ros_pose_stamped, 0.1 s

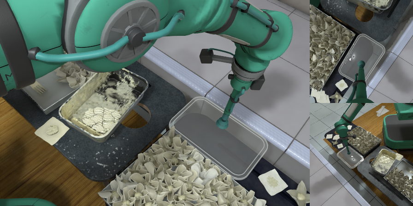R 647 407 320, -1 0 -100, 7 100 0, 40. Camera 402 -22 985, 8 60 -80, 100 -6 6
pose: {position: {x: 0.6467, y: 0.4075, z: 0.3197}, orientation: {x: -0.034, y: -0.999, z: 0.001, w: 0.003}}
gripper: {position: 0.0400}

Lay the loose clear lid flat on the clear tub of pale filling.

pose: {position: {x: 0.6468, y: 0.4076, z: 0.3199}, orientation: {x: -0.034, y: -0.999, z: 0.000, w: 0.002}}
